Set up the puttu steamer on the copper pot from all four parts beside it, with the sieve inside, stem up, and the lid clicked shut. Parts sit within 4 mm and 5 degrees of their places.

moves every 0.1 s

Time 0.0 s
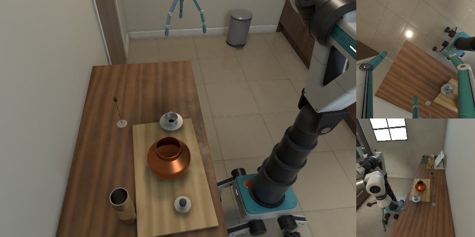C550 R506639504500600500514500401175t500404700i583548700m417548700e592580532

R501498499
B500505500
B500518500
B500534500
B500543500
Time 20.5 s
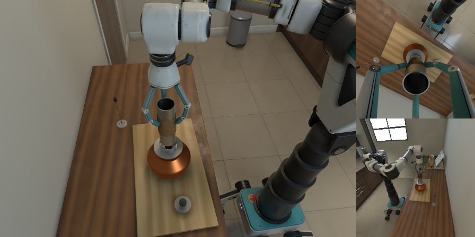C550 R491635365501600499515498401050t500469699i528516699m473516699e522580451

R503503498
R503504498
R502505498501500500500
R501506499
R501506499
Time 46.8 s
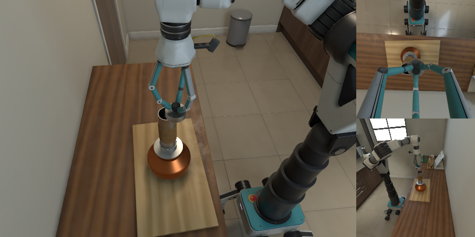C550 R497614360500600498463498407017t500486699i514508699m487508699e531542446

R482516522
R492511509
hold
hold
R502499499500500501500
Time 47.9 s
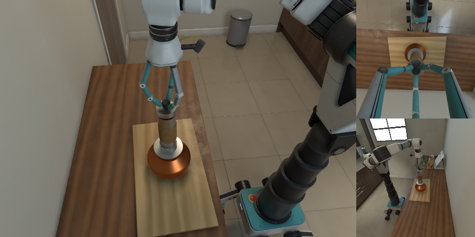C550 R492619365499600498463498407017t500486699i514508699m487508699e530546450

R501503498
R501504499
R502505499
R502506499
R502506499
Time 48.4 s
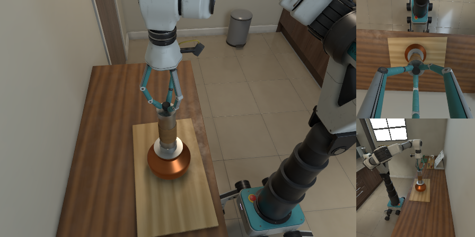C550 R492621365500600499463499407017t500486699i514508699m487508699e530547449

R501506499
R501506499
R501506499
R502507499
R502507499
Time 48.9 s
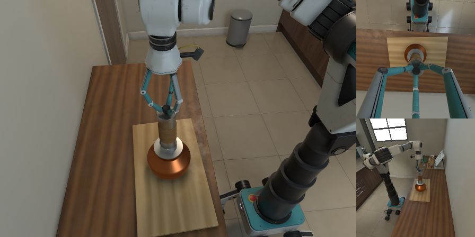C550 R492625365500600499463499407017t500486699i514508699m487508699e529548449

R502506499
R501508499t500515495i478488491m520489492
R501510499t500517494i476486490m523487490
R501512499t500519493i474485488m525486489
R500499499500500500500
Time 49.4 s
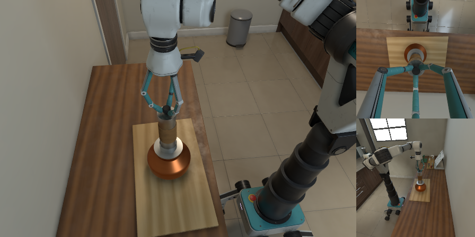C550 R492625365499600499463499407017t500486698i514508699m487508698e529549450

Rt500520493i474485489m524486490
hold
R502500499
hold
hold
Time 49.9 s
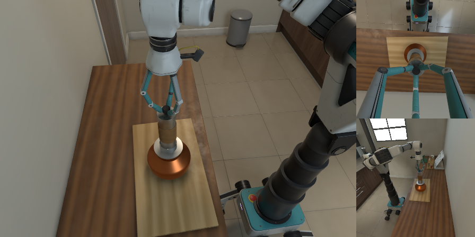C550 R492625365500600499463499407017t500487698i514508699m487508699e529549450

R502499499t500516495i479488492m520488492
Rt500506498i492495497m508495497
R502498499t500499500i501500500m499500500
R502497499t500499500i501501500m499501500
R502494499t500499500i501501500m499501500
R502490499t500498500i501501500m499501500
R505478499t500494500i504502500m496502500
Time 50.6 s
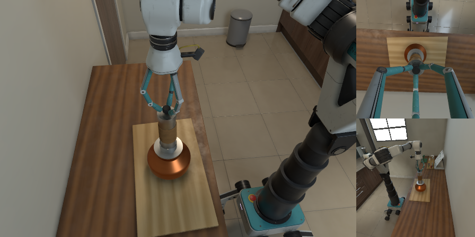C550 R492624365500600499463499407022t500484699i516509699m485509699e529548450

R510467499t500488500i509505500m491505500
R520458499t500484500i513507500m486507500e511480503
R530456499500500499500i510506500m489506500
R537463499t500494500
R539472500i502501500
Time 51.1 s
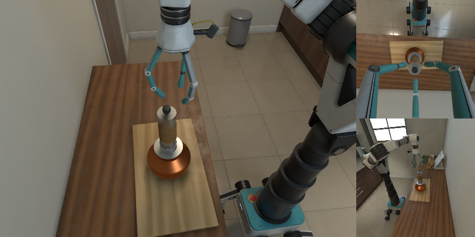C550 R500609365500600498463499407056t500466699i530517699m470517699e534541451

R532483500
R524490500
R514495499
Rt500499501
hold
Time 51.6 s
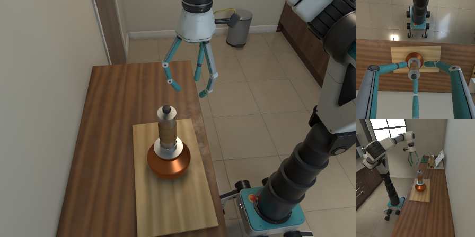C550 R509604366500600499463499407057t500465699i530517699m470517699e536538454

hold
hold
hold
hold
hold
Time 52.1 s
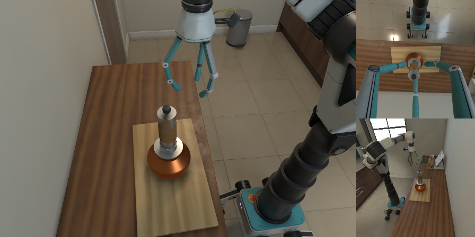C550 R509604366501600499463499407058t500464700i530517699m470517699e536538454

hold
hold
hold
hold
hold
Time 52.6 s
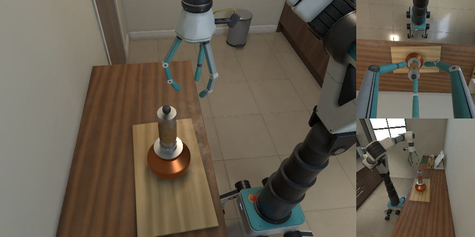C550 R509604366501600499463499407058t500464700i530517699m470517699e536538454

done
